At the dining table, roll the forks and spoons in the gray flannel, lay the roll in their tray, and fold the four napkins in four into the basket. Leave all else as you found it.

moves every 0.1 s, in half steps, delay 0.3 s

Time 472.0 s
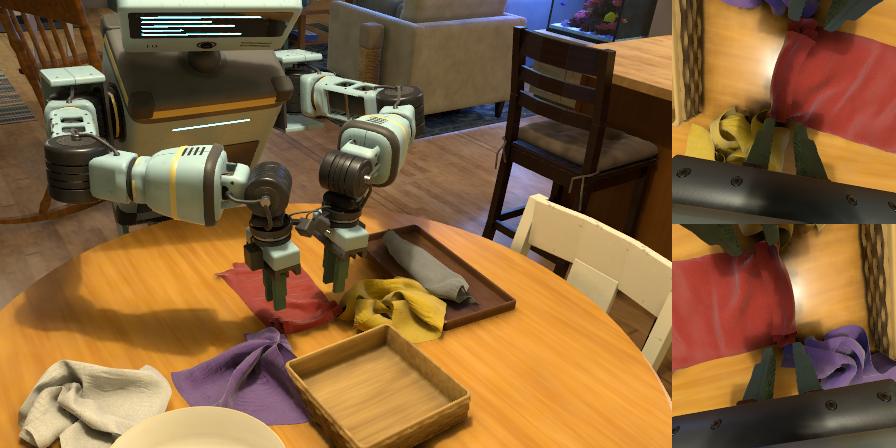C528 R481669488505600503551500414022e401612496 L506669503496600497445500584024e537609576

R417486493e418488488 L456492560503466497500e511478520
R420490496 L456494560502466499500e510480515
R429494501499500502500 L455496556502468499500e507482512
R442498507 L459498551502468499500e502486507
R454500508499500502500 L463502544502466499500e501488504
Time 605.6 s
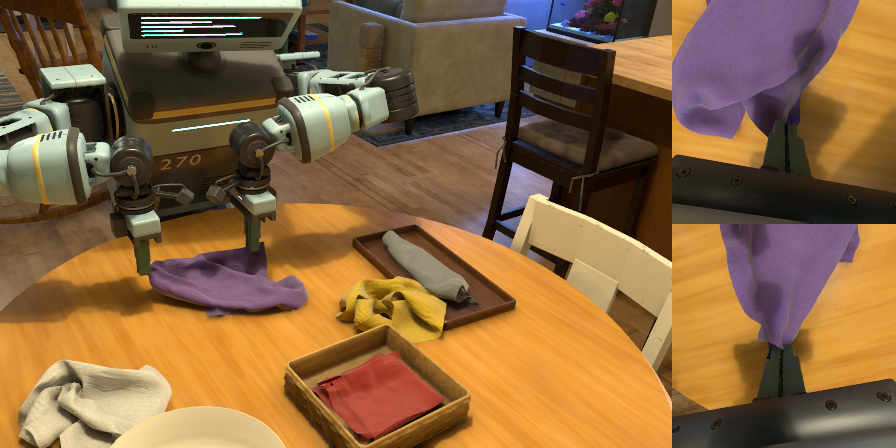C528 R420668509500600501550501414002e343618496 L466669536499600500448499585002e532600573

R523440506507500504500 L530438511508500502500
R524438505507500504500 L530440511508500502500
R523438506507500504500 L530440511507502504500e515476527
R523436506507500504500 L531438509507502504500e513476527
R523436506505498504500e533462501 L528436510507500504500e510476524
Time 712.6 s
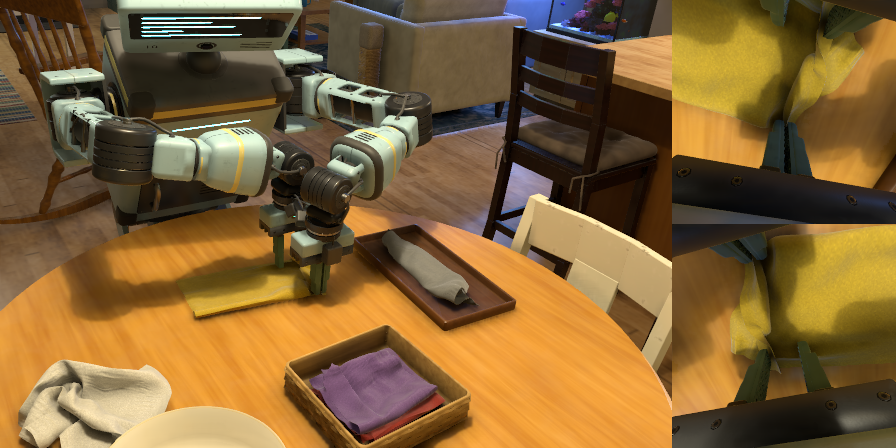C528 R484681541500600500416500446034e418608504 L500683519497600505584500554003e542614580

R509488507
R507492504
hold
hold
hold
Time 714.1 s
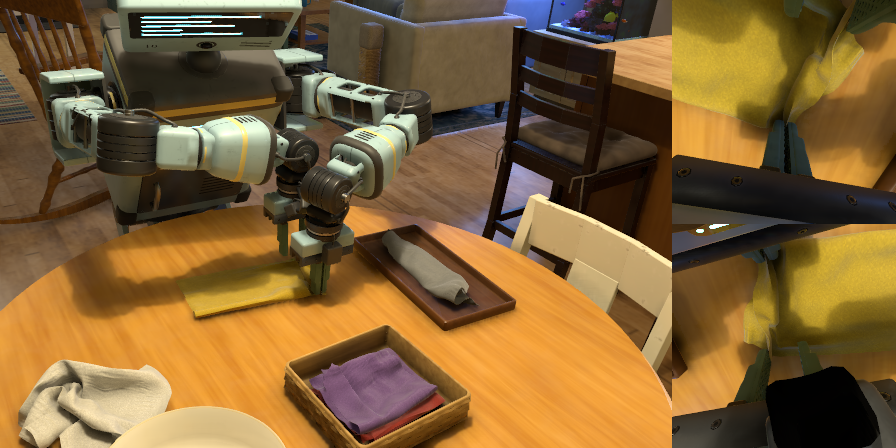C528 R486675543500600500415500448034e419606506 L500683519497600505584500554003e542614580

R517508499500520500500
R508506500
hold
hold
R496500499500500500493
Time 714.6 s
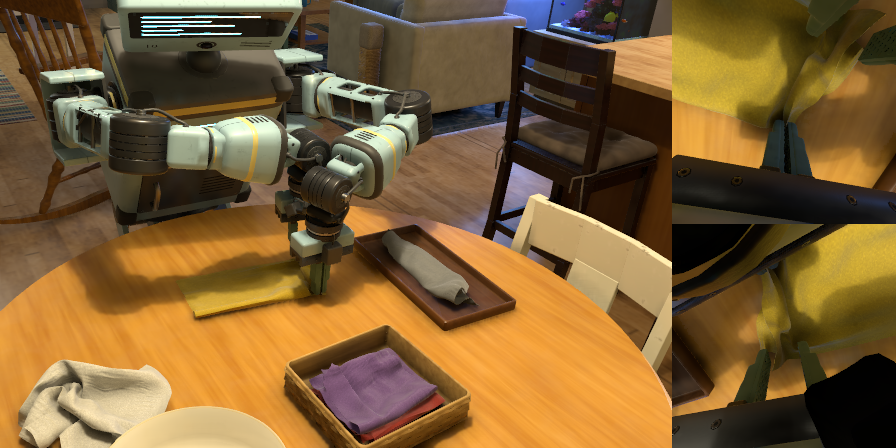C528 R491675542499600500406500466034e423606509 L500683519497600505584500554003e542614580

R493500496
R491500495500500500493
R490500497500500500493
R490500497500500500493
R490500497500500500493
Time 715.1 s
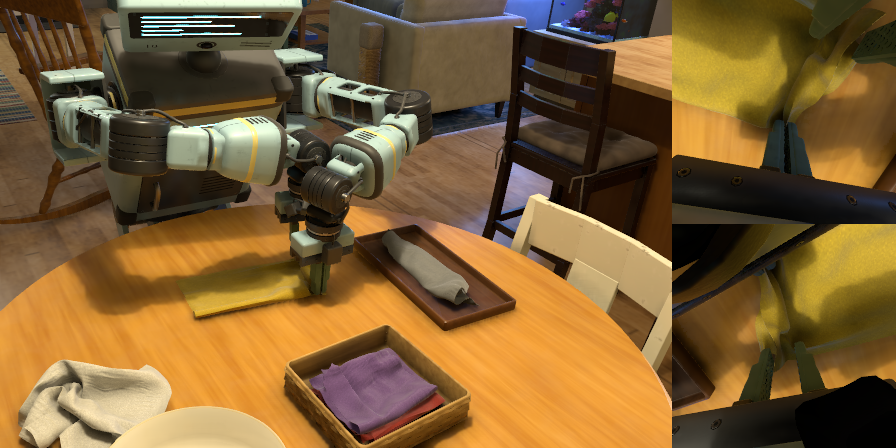C528 R491676542500600500405500468023e423607508 L500683519497600505584500554003e542614580

R490500497500500500494
R490500497500500500495
R494500498500500500497
R498500499500500500497
hold
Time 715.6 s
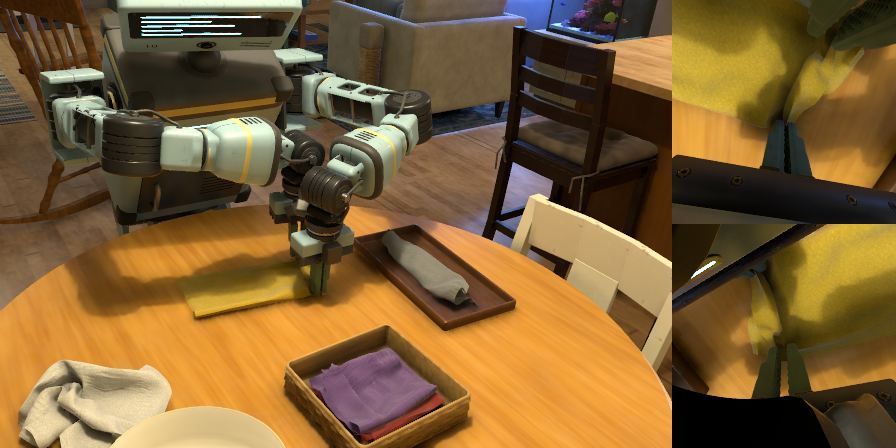C528 R488676541500600500405500468005e421606507 L500683519497600505584500554003e542614580

hold
hold
hold
hold
hold
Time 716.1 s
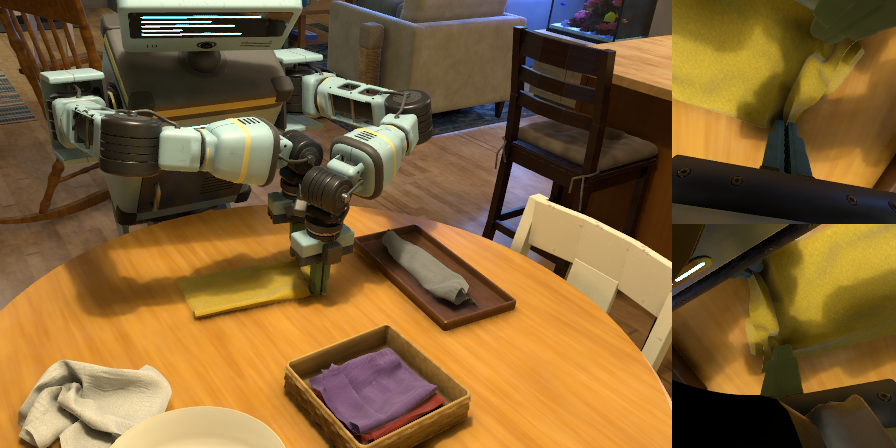C528 R488676541500600500405500468000e420606506 L500683519497600505584500554003e542614580

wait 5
R506496502500500500536 L500500500502504501490
R512494503 L500500500503510503500
R517494505498502499500e517492513 L500500500507518506500
R521496506e517492513 L500500500508522508500
R520502503
R514508502 L500502500502504501500
R508510500
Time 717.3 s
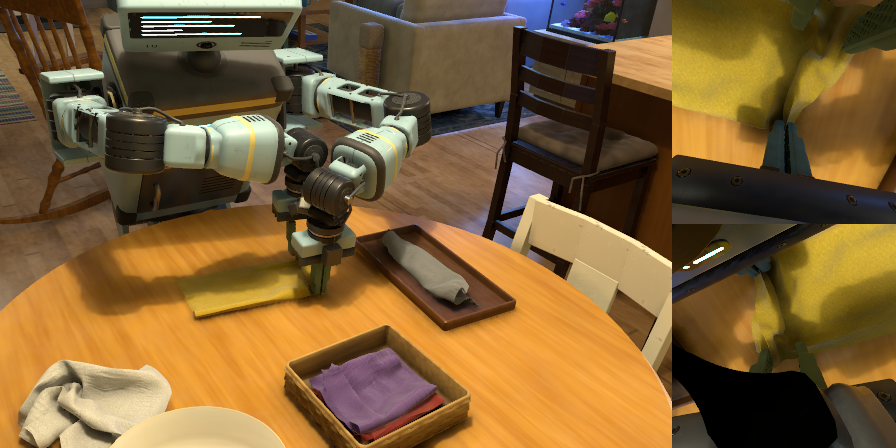C528 R490675542500600500405500468029e422606508 L500683519495600508588501547003e542614579

R504508499
hold
R502502501
hold
hold
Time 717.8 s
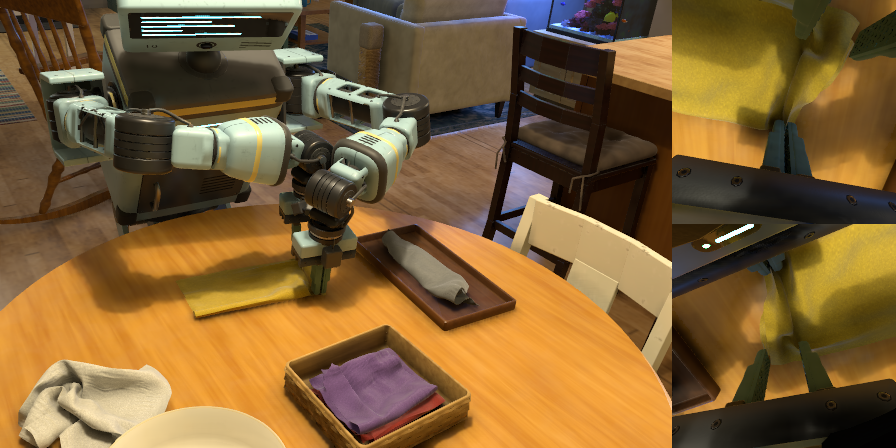C528 R493676542500600500405500469036e424607510 L500683519494599510591501542003e541615579

R500506500
R500512500
R500518500
R500522500
R500522500
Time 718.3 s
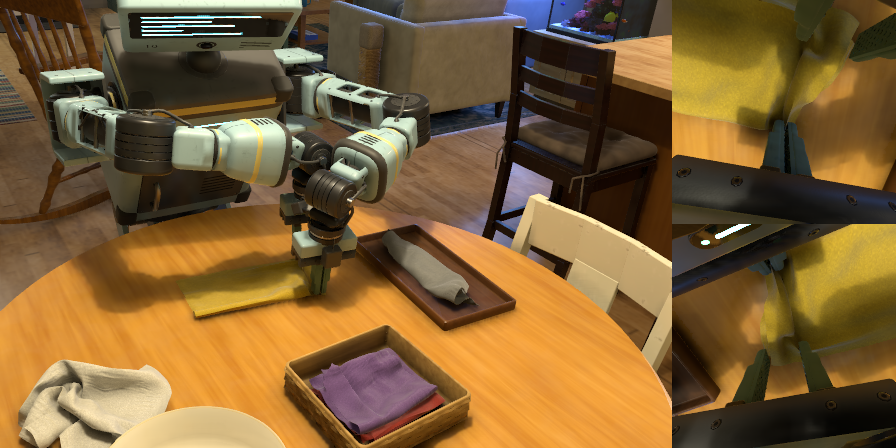C528 R493677543500600499405500468036e425607510 L500683519494599510591501542003e541615579

R500522500
R500518500
R500516500
R500512500
R500510500
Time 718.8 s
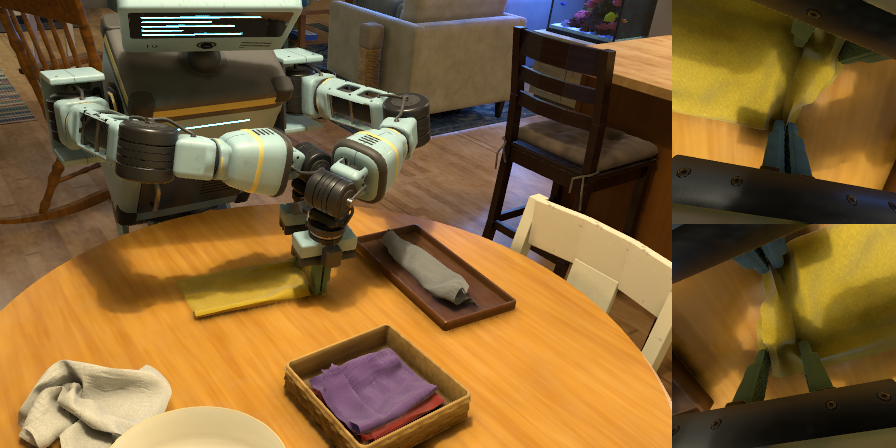C528 R493682543500600499405500468036e425610510 L500683519494599510591501542003e541615579

hold
hold
R496508499500500500493
R492508498
R489508495500500500493
R487508494500500500493
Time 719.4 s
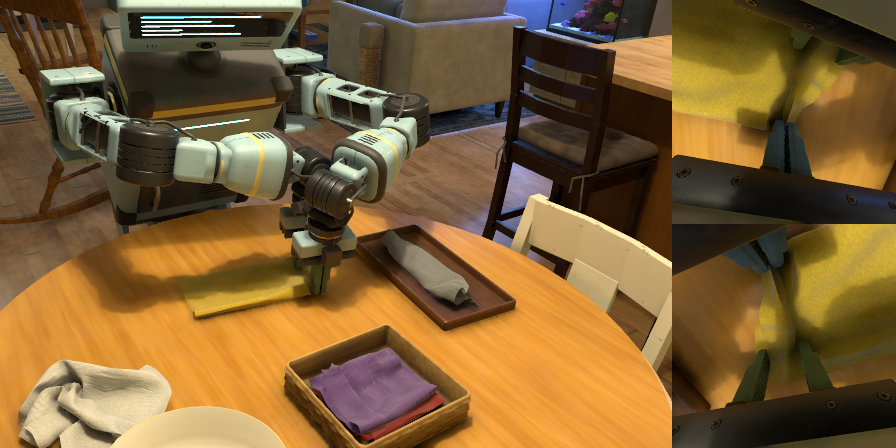C528 R493684543500600499405500469036e425611510 L500683519494599510591501542003e541615579

R487508494500500500493
R489508495499500502493e493494496
R488508497499500502493
R488508497500500500494
R492508498500500500496
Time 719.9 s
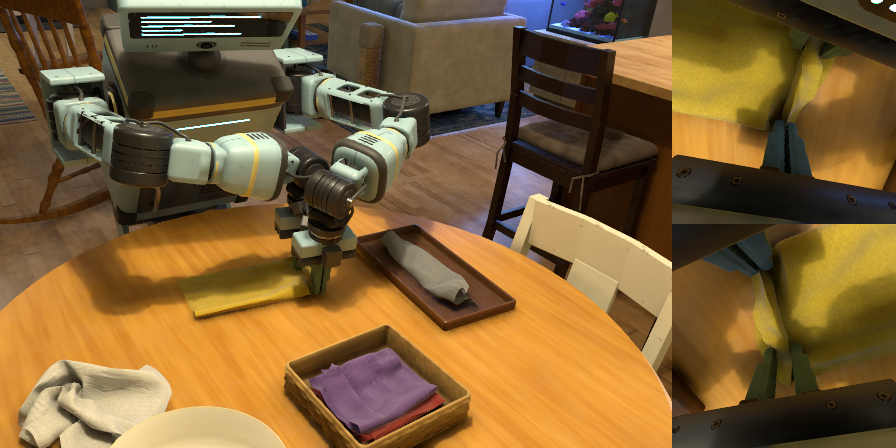C528 R491684542501600500405500469015e423611508 L500683519494599510591501542003e541615579

hold
R498508499499500502497
hold
hold
hold
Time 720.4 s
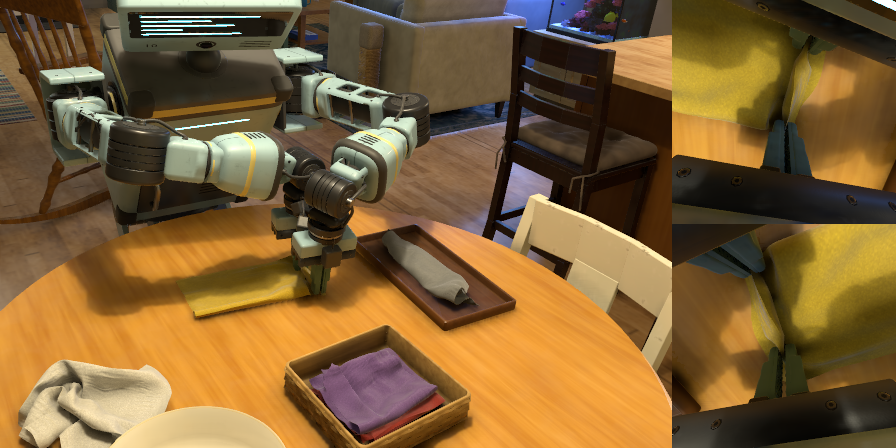C528 R490684541501600500405500469003e422610507 L500683519494599510591501542003e541615579

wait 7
R496498499498496499500 L501492498498502499500
R496486501494490498500 L501484498497502497500
R498470501492486498500 L499476498495500496500
R498460501490486497500 L499470498493498496500
R498458499494488498500 L499466496495498496500
R494458498498490499500 L497464495499496498500
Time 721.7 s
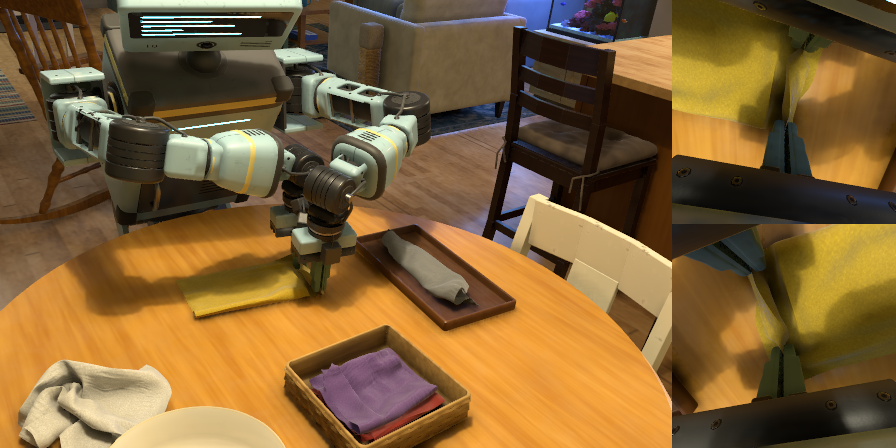C528 R489682541501600497407500464003e422609507 L499681519495599509591501541003e541614579

R492460498500492500500 L495462495501494498500
R491462495500494500500e485476496 L495462495500494500500
R488466497500494500500e485478496 L497466497500494500500
R488470497e485480496 L497470495e494478498
R491478495500498500500 L497476495498496499500
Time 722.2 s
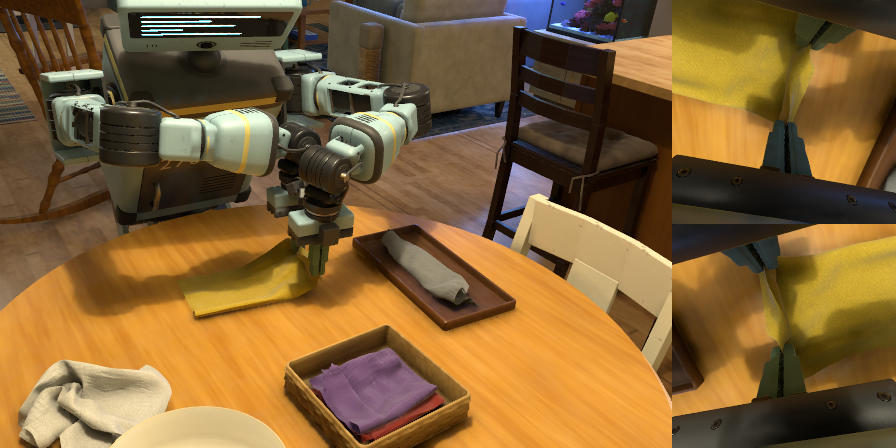C528 R488671540503600493410500456002e420603507 L498672518497600507590500545003e541610579

R495486496502498501500 L497482497
R496494499
hold
L501500498
hold
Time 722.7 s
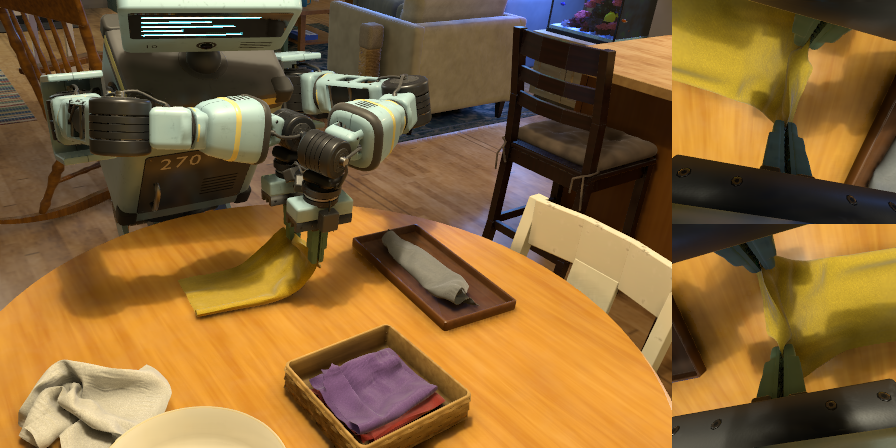C528 R486665539503600494412500453002e417598506 L498665517496600506588500548003e540605579

R500496500500498500500 L500498500500498500500
R496482499500494500500 L500484500500494500500
R491466495500488500500 L501468498500488500500
R486454490500482500500 L499452496499482498500
R483446487501478502500 L499444496499478498500
R482440484501476502500 L501440496498476499500e495468505
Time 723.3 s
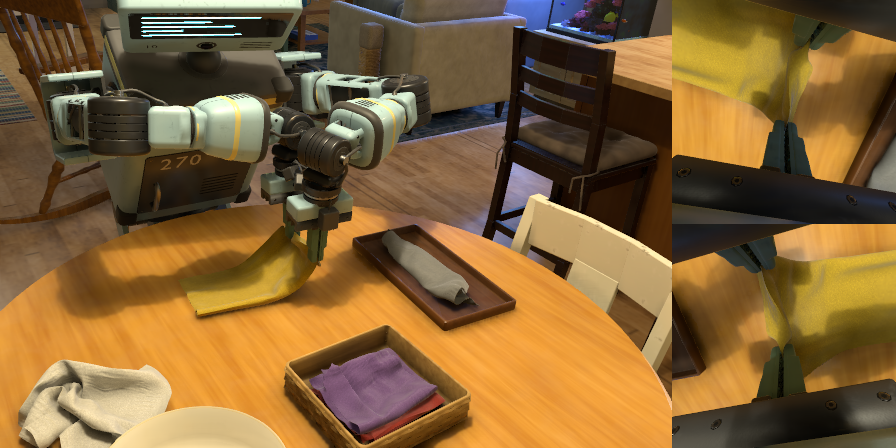C528 R485664539503600494413500451002e416598506 L498664517496600506587500549003e540605579

R484440483501476502500 L502442494498476499500e489464501
R483442479500474500500 L502442492501474498500e490466506
R484444477500472500500 L500444492500474500500e487470501
R485444473499470502500 L503444490500470500500e487472501
R485448471501470502500 L503448488500468500500e485472500
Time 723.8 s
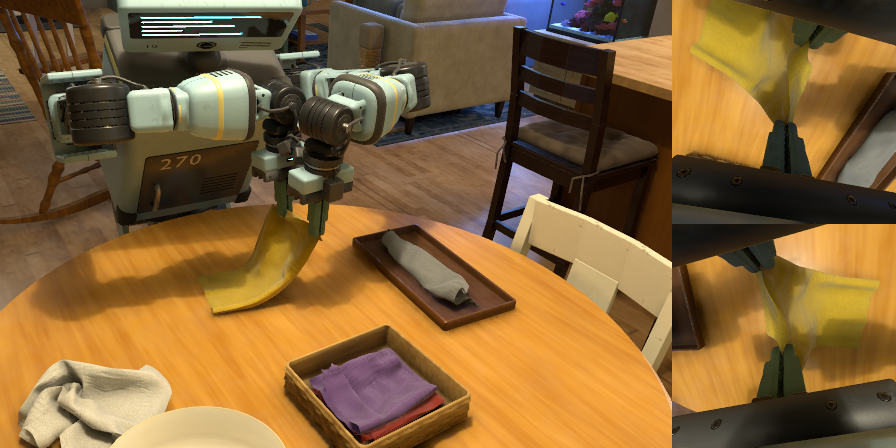C528 R481649535504600495424500435002e409592504 L498649516496600504576500565003e539597580

R487448465500468500500 L504448487500468500500
R488450461500468500500 L504450487501470498500
R489450457499468502500 L504452485500468500500
R491454458499468502500 L507454483500468500500
R495458457500468500500e487488501 L507458483500468500500
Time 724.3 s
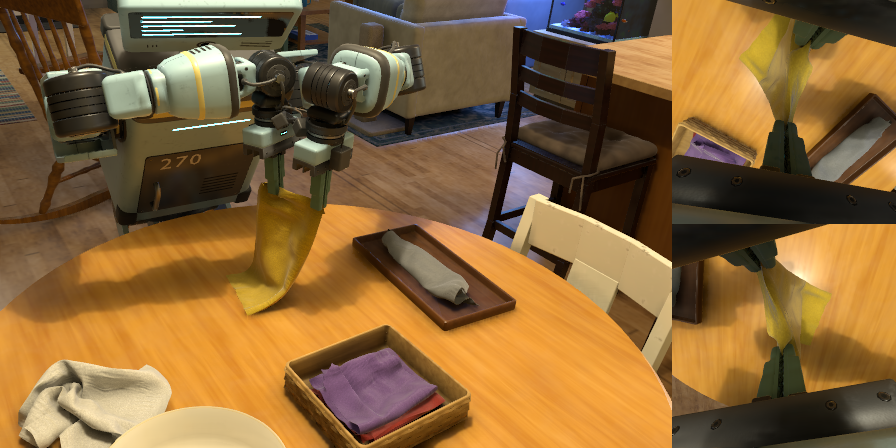C528 R478635527505600497445500417002e403589502 L498635513495600503555500584003e535589580

R497460458498468499500 L506462485498468499500
R499464460496468499500 L506466485496468499500
R502470463496468501500 L508470488496468499500
R502472463494468500500 L508472488494468498500e489480503
R504472464490468499500 L508474488492468498500e492478508
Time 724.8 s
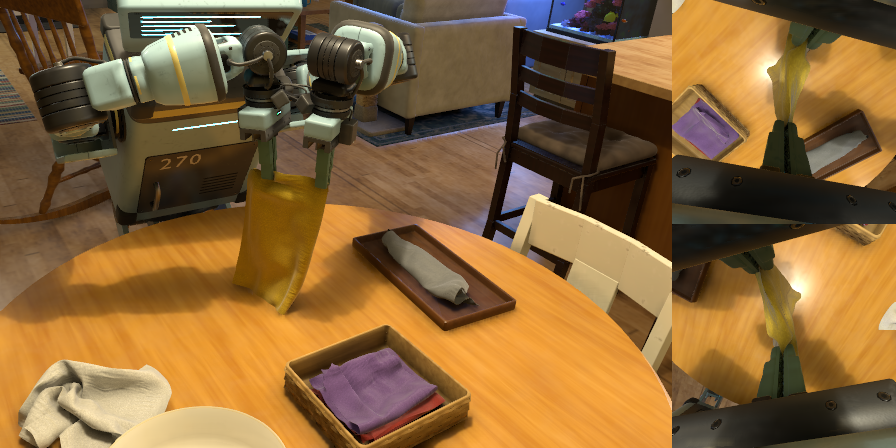C528 R476622516505600499472500404002e399586502 L500622509494600501528501596003e530584579

R504474462490468499500 L505476489492468500500e495482509
R506476462490470499500 L505476491490470499500
R509478461490470499500 L507478490490470499500
R511480461490468499500 L507480490490468499500
R513484460490468499500 L508484488492468500500
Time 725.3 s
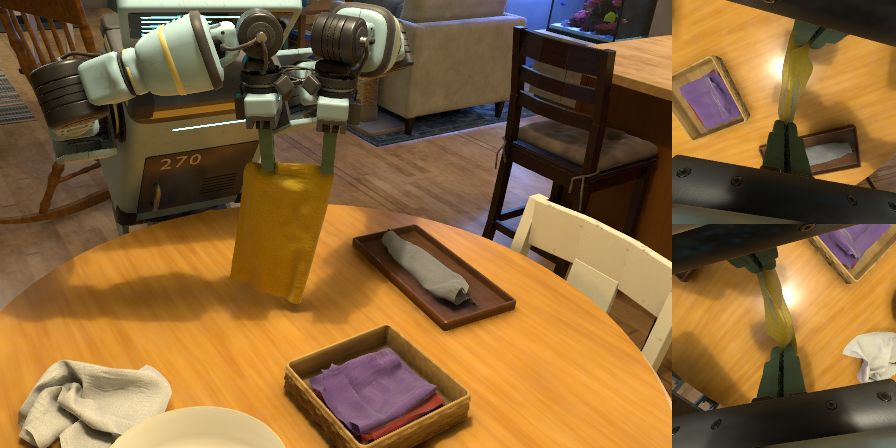C528 R477615506507600494501494400002e400585503 L501615506496600494498506600003e527579580

R515486461490470499500 L510486486492470500500
R518488457488470499500 L511488482490470497500
R521488454487472496500 L512490479487472496500e494486507
R527490447483474493500 L517492469483474493500
R530492444482478491500e505496505 L523492463482478491500
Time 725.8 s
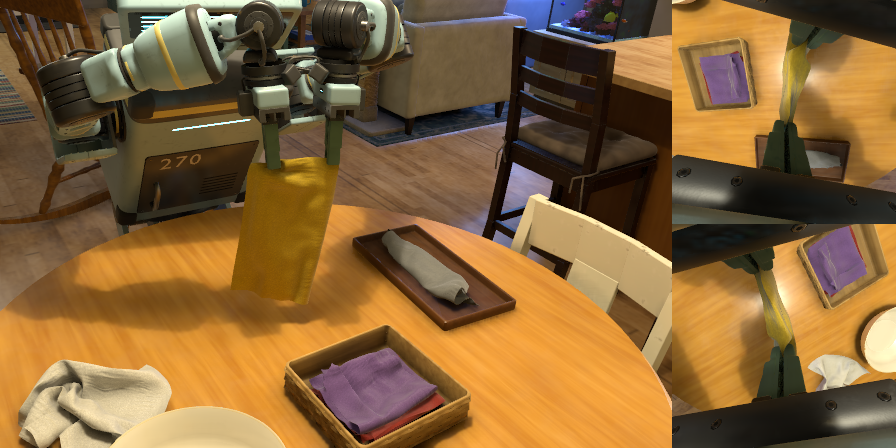C528 R480610495510599488529486405002e402584504 L503610503500599485470515594003e527576582

R529496448482482491500 L523494463484482491500e495510488
R525496455486486492500 L520496466486484492500
R520498466489488495500 L516500473490488493500
R515498475493492496500 L512498480493492496500
R508498488495496496500 L507500490
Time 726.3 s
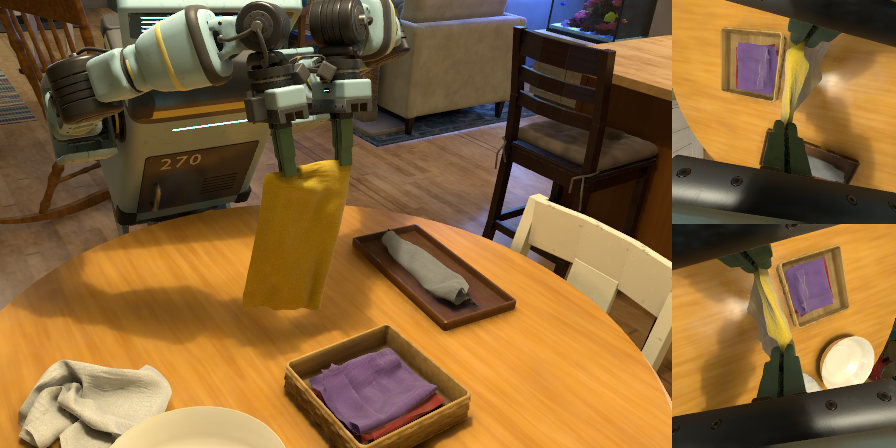C528 R486608483519596479547472416002e405584506 L508608495509596473453528584003e525575581

L503500497498498499500
hold
hold
R500500500
hold
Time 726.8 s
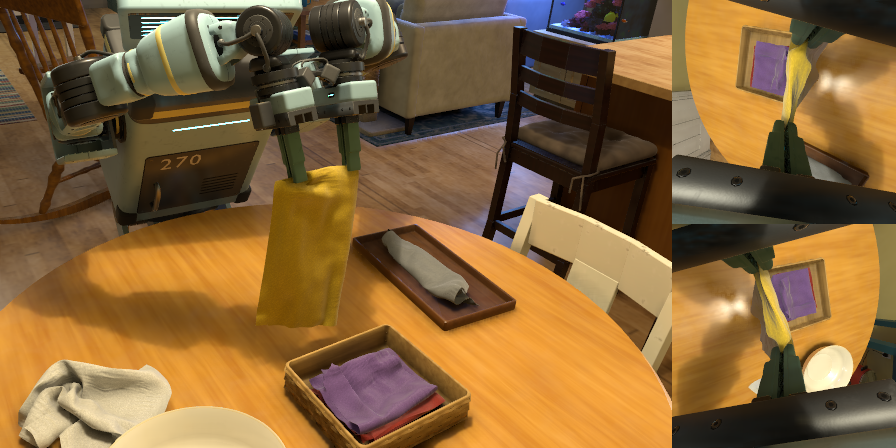C528 R490607476525593473552464423002e406585506 L511607490515593467448536577003e524576579

L500500500
hold
hold
hold
hold
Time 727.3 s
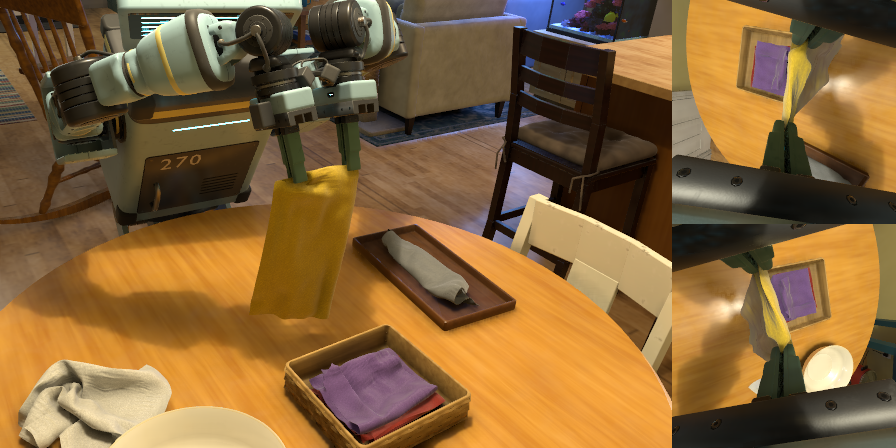C528 R490607476525593473552464422002e406585506 L511607490516593467448536577003e524576580

hold
hold
hold
hold
hold
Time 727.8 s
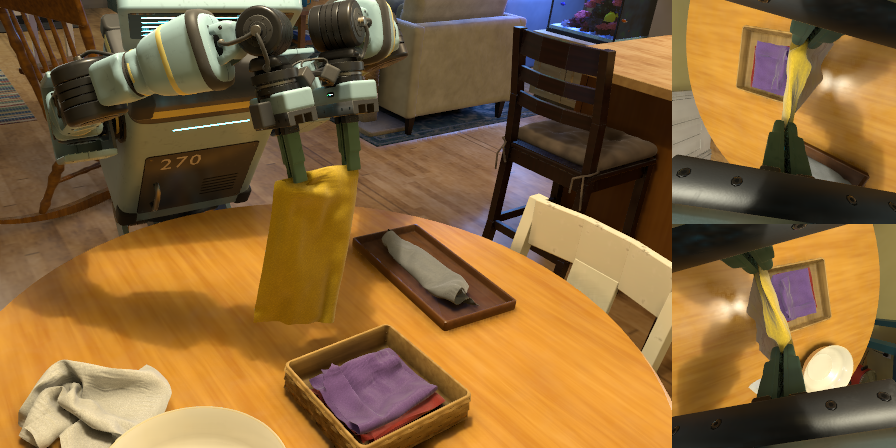C528 R490607476525593473552464422002e406585506 L511607490516593467448536577003e524576580

hold
R505500491499500498500 L506496493499500496500
R511498482500500494500 L511492484500500494500
R517498476501500490500 L515488475501500490500
R520500472499500487500 L518488472499500487500
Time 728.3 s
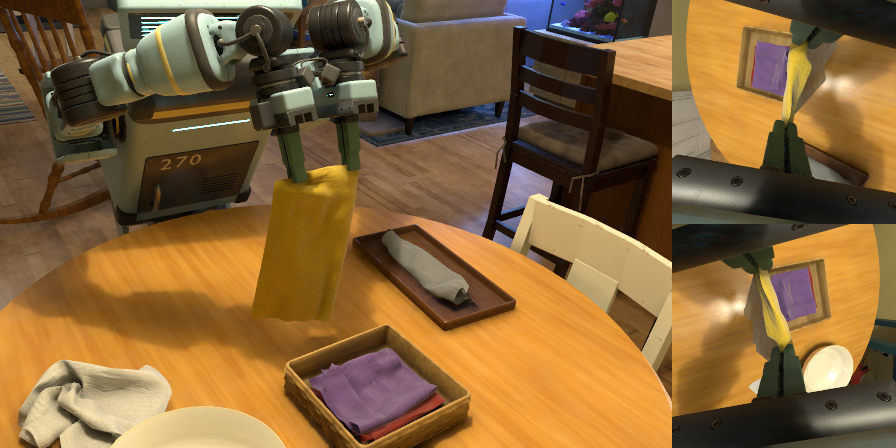C528 R490607476525593473552464422002e406585506 L511607490516593467448536577003e524576580

R521500470497500487500 L521488470498500485500
R523498471498500485500 L523490469498500485500
R523496469498500485500 L523494469499500487500
R524498467497500487500 L521496469497498487500
R524500467497498489500 L521498469495498488500
